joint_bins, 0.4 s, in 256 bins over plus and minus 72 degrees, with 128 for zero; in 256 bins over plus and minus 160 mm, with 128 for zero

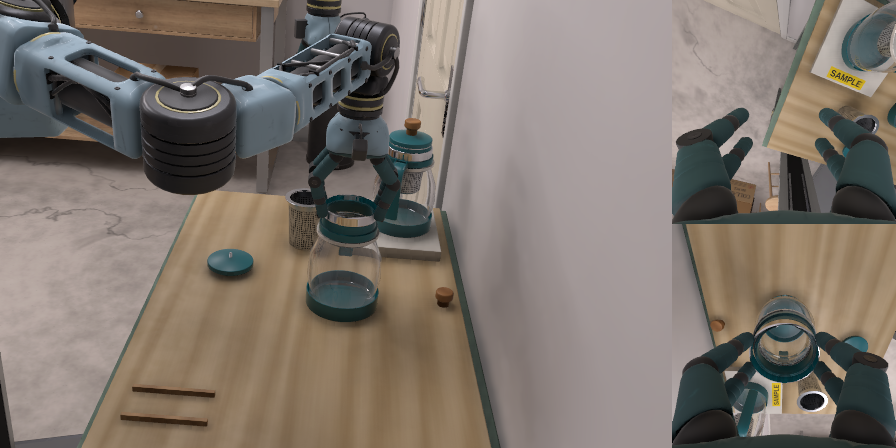R joints 76 54 -71 100 83 -99 -121, 491 -253 1024, 0 0 -100, -97 25 0, 62, tips 19 -38 131, 19 40 131, -19 41 131, -19 -40 131. L joints 109 28 -107 82 -72 84 -35, 531 120 1073, 0 0 -100, 6 -100 0, 72, tips 19 44 131, 19 -44 131, -19 -44 131, -19 44 131. Torso joints 752. Base. Camera 198 -1146 1474, 26 85 -46, 96 -25 7

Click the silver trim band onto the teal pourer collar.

128 128 125 128 128 131 128 107 128 128 128 128 128 128 128 128 128 128 128 128 128 128 128 128 128 128 128 164 128 128 128 128 128 128 128 128 128 128 128 128 128 128 128 128
